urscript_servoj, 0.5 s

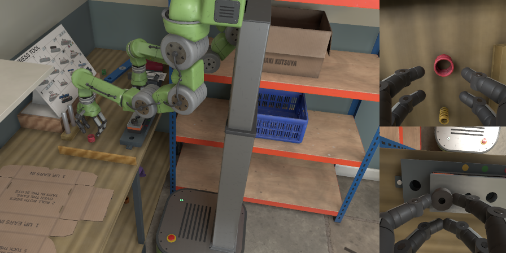R joints -9 -53 79 77 47 -129 -40, 354 -156 90, 0 0 -100, -9 100 0, 22, tips 18 -20 146, 18 18 146, -18 6 144, -18 -6 144. L joints -18 -4 56 45 139 119 -28, 507 62 47, -1 0 -100, 100 -10 -1, 47, tips 18 32 147, 18 -32 147, -18 -32 147, -18 32 146. Torso joints 759. Base. Camera -97 1131 985, 13 -78 -62, -98 -19 3
servoj([-0.1500, -0.9326, 1.3830, 1.3441, 0.8117, -2.2512, -0.7020]) # right
rq_move(211) # right
set_thumb([0.018, -0.020, 0.146]) # right
set_index([0.018, 0.018, 0.146]) # right
set_middle([-0.018, 0.006, 0.144]) # right
set_ring([-0.018, -0.006, 0.144]) # right
servoj([-0.3077, -0.0780, 0.9757, 0.7841, 2.4334, 2.0819, -0.4961]) # left
rq_move(159) # left
set_thumb([0.018, 0.032, 0.147]) # left
set_index([0.018, -0.032, 0.147]) # left
set_middle([-0.018, -0.032, 0.147]) # left
set_ring([-0.018, 0.032, 0.146]) # left
set_torso([0.759])
set_base([0.000, 0.000, 0.0000])

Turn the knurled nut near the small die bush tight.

servoj([-0.0870, -1.1013, 1.5569, 1.2595, 0.7322, -2.1190, 0.2991]) # right
rq_move(241) # right
set_thumb([0.018, -0.009, 0.142]) # right
set_index([0.018, 0.002, 0.140]) # right
set_middle([-0.018, -0.003, 0.139]) # right
set_ring([-0.018, 0.003, 0.139]) # right
servoj([-0.3080, -0.0795, 0.9766, 0.7852, 2.4331, 2.0821, -0.4960]) # left
set_thumb([0.018, 0.031, 0.147]) # left
set_ring([-0.018, 0.032, 0.147]) # left
set_base([0.000, 0.000, 0.0001])
